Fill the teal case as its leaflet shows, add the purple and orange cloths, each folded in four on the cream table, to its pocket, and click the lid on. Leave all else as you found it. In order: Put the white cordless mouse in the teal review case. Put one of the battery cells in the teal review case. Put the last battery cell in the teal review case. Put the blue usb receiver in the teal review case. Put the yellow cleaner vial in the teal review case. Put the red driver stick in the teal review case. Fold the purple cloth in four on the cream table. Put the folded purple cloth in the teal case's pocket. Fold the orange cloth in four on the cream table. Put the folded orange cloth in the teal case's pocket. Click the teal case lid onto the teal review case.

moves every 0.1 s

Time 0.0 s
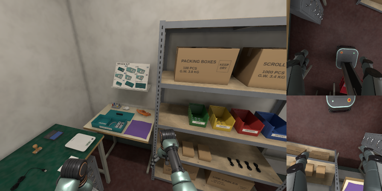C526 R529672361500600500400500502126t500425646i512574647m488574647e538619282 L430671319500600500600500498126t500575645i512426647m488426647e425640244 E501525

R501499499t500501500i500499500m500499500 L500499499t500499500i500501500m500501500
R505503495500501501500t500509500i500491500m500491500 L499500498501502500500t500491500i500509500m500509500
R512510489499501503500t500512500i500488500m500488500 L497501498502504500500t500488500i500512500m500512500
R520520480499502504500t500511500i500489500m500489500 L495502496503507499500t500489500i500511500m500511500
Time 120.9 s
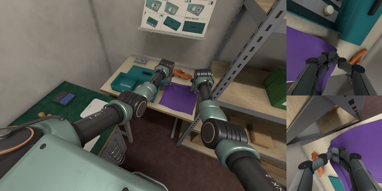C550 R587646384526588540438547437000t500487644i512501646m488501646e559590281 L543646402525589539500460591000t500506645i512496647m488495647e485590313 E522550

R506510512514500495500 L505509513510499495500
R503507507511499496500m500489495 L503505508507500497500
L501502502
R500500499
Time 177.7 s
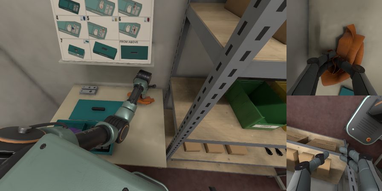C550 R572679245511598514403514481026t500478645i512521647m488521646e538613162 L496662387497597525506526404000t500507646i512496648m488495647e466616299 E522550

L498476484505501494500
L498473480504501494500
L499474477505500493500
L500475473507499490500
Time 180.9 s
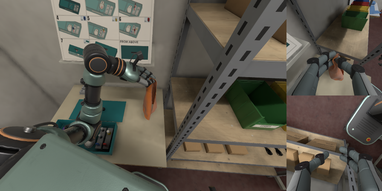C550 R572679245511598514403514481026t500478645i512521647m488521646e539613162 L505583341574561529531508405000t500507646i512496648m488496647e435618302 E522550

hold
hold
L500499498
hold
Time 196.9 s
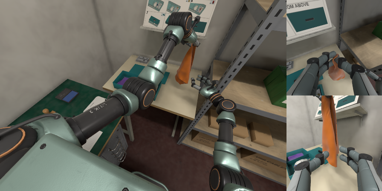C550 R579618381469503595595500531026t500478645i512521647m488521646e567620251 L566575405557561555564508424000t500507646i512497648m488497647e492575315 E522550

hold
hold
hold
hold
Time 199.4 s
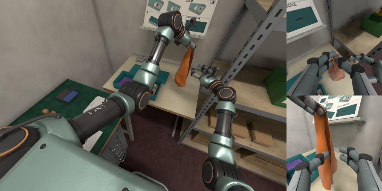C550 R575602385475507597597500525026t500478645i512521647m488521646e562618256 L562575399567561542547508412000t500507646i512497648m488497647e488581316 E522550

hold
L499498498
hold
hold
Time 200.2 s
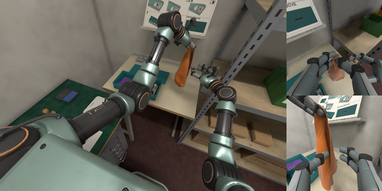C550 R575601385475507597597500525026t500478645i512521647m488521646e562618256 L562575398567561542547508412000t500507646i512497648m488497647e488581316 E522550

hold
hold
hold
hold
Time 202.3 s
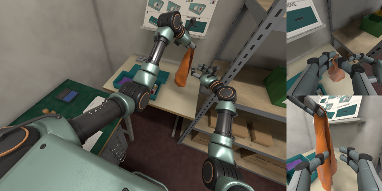C550 R575601385475507597597500525026t500478645i512521647m488521646e562618256 L562575398567561542547508412000t500507646i512497648m488497647e488581316 E522550

R495497508
R494496511
R495496511
R497497511
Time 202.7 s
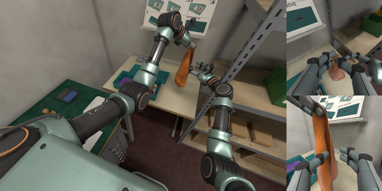C550 R573600390475507597597500525026t500478645i512521647m488521646e561615260 L562575398567561542547508412000t500507646i512497648m488497647e488581316 E522550

R499497511
R501499510
R501499510
R502501509
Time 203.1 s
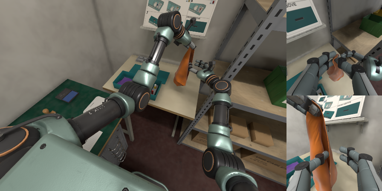C550 R573600395475507597597500525026t500478645i512521647m488521646e562612264 L562575398567561542547508412000t500507646i512497648m488497647e488581316 E522550

R502501509
R502505507
R502508503
R502512500
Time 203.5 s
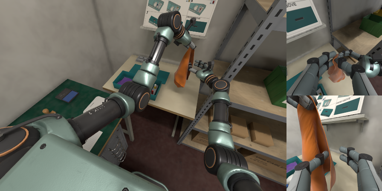C550 R574603398475507597597500525026t500478645i512521647m488521646e564609266 L562575398567561542547508412000t500507646i512497648m488497647e488581315 E522550

R501513497
R500515496
R500515496
R501514497
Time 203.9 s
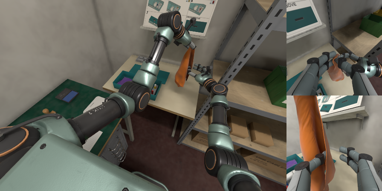C550 R575610397475507597597500525026t500478645i512521647m488521646e564610265 L562575398567561542547508412000t500507646i512497648m488497647e488581316 E522550

R501514497
R501514497
R500514497
R501514498
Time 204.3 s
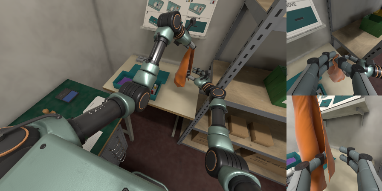C550 R575615397475507597597500525026t500478645i512521647m488521646e565611264 L562575398567561542547508412000t500507646i512497648m488497647e488581315 E522550

R501514498
R501512498
R500512498
R500511498
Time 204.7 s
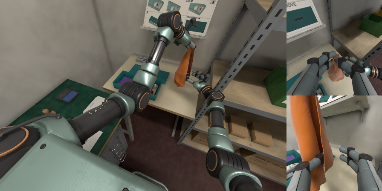C550 R576622396475507597597500525026t500478645i512521647m488521646e565611264 L562575398567561542547508412000t500507646i512497648m488497647e488581316 E522550

R500511498
R500511498
R500510498500501500500
R500506498
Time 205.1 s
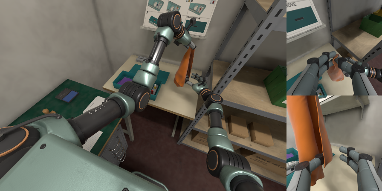C550 R576627396476507597597500524026t500478645i512521647m488521646e566611264 L561575398567561542547508412000t500507646i512497648m488497647e488581315 E522550

hold
hold
hold
hold
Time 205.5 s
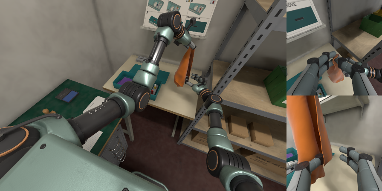C550 R576628396476507597597500524026t500478645i512521647m488521646e566611264 L562575398567561542547508412000t500507646i512497648m488497647e488581316 E522550

hold
R499497499
hold
hold
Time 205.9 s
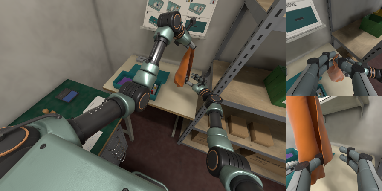C550 R576627396476507597597500524026t500478645i512521647m488521646e566611264 L562575398567561542547508412000t500507646i512497648m488497647e488581315 E522550

hold
hold
hold
R497498496t500505500i500495500m500496500
R495497493
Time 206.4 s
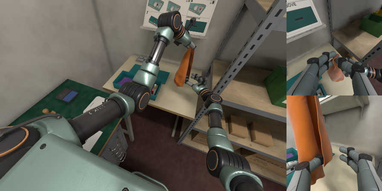C550 R576627396476507597597500524026t500478645i512521647m488521646e566611264 L562575398567561542547508412000t500507646i512497648m488497647e488581315 E522550

R495497492t500505500i500495500m500496500
R495497493t500505500i500495500m500496500
R496497494t500505500i500495500m500496500
R496498495t500505500i500495500m500496500
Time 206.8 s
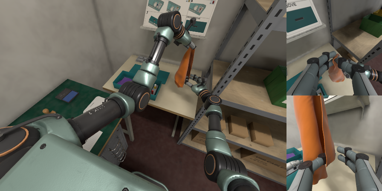C550 R574626394476507597597500524012t500486645i512514647m488516646e564614261 L562575398567561542547508412000t500507646i512497648m488497647e488581316 E522550

R497498497t500505500i500495500m500496500
R497498498t500505500i500495500m500496500
Rt500505500i500495500m500495500
R498498498t500505500i500495500m500495500
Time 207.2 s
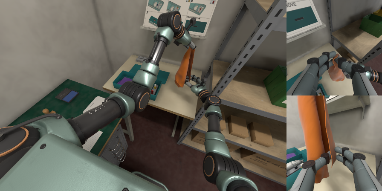C550 R574627393476507597597500524002t500491645i512509647m488512646e563614261 L562575398567561542547508412000t500507646i512497648m488497647e488581316 E522550

Rt500505500i500494500m500495500
Rt500505500i500494500m500495500
Rt500505500i500494499m500495500
Rt500502499m500494500
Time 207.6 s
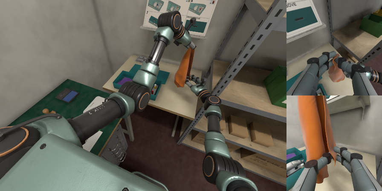C550 R573626393476507597597500524000t500494647i512506648m488507647e563614260 L562575398567561542547508412000t500507646i512497648m488497647e488581316 E522550

Ri500494498m500493499
Rt500508497i500492497m500495498
Rt500515493i500489495m500492495
Rt500521490i500485492m500488493
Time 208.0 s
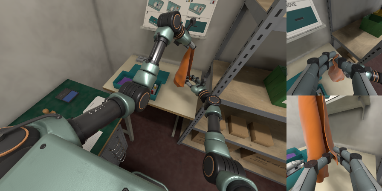C550 R573626393476507597597500524000t500494647i512505648m488506648e563614260 L562575398567561542547508412000t500507646i512497648m488497647e488581316 E522550

Rt500520489i500484492m500486493
hold
hold
hold
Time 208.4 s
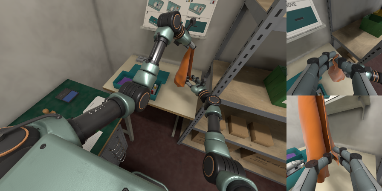C550 R573626393476507597597500524000t500496646i512504648m488505647e563614260 L562575398567561542547508412000t500507646i512497648m488497647e488581316 E522550

hold
hold
hold
hold
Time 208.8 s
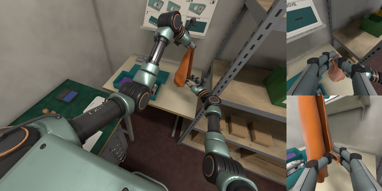C550 R573626393476507597597500524000t500496646i512504648m488505647e563614260 L562575398567561542547508412000t500507646i512497648m488497647e488581316 E522550

hold
hold
hold
hold
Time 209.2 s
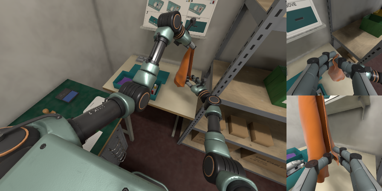C550 R573626393476507597597500524000t500496646i512504648m488505647e563614260 L562575398567561542547508412000t500507646i512497648m488497647e488581316 E522550

hold
hold
hold
hold
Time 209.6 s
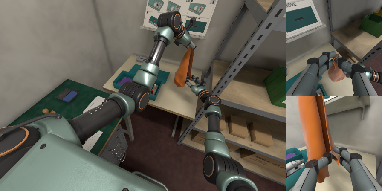C550 R573626393476507597597500524000t500496646i512504648m488505647e563614260 L562575398567561542547508412000t500507646i512497648m488497647e488581316 E522550

hold
hold
hold
R501495488497498494500 L490502492503505502500
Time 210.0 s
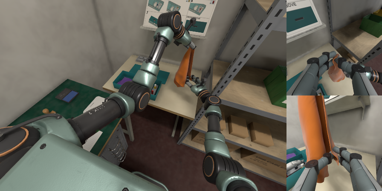C550 R573626393476507597597500524000t500496646i512504648m488505647e563614260 L562575398567561542547508412000t500507646i512497648m488497647e488581316 E522550

R503492475494496489500 L480505485506510505500
R506488463490493485500 L470509479509515506500
R507486458487491484500 L465510475512517507500
R507484456488490482500 L464515473513518508500
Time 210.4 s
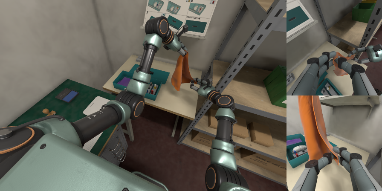C550 R576622378470528591592484535000t500496646i512504648m488505647e564620252 L549579390570562536526525407000t500507646i512497648m488496647e483592313 E522550

R504483456490490481500 L466517472513518510500
R502481457491490480500 L468520472512518512500
R500478459491490479500 L470521471512518512500
R498476459492489479500 L472524470513518511500
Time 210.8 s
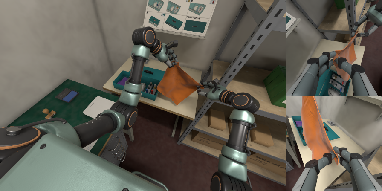C550 R577615360470548582579465550000t500497646i512504648m488504647e568623246 L536588378569566530497544410000t500506646i512497648m488496647e476603309 E522550

R495475460493488481500 L474525469515518509500
R493474460495487481500 L476527467517518508500
R491473462498487481500 L479527466517517507500
R491477467500489484500t500517491 L483523471514514506500
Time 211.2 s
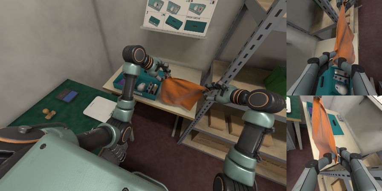C550 R575605344472561574558449564000t500497645i512504648m488505647e570623245 L527599365568567529471562427000t500506646i512498647m488496647e469616298 E522550

R492483476502492489500 L487517479510511505500
R495491487501495495500 L493509489506506503500
hold
R500499499500499500500
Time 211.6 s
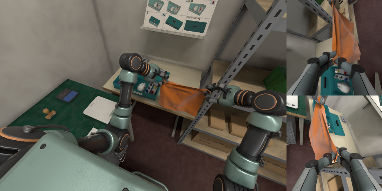C550 R573602340472562573551445566000t500497645i512504648m488505647e570623245 L525602361568567529464566434000t500506646i512498647m488496647e466620292 E522550

hold
L499499499
hold
hold
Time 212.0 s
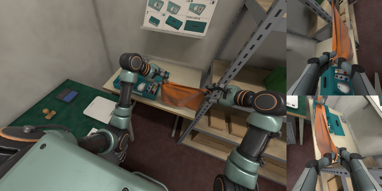C550 R573602340471562573551445566000t500497645i512504648m488505647e570623245 L525602361568567529464566434000t500506646i512498647m488496647e466620292 E522550

L499499499
hold
hold
R500498499
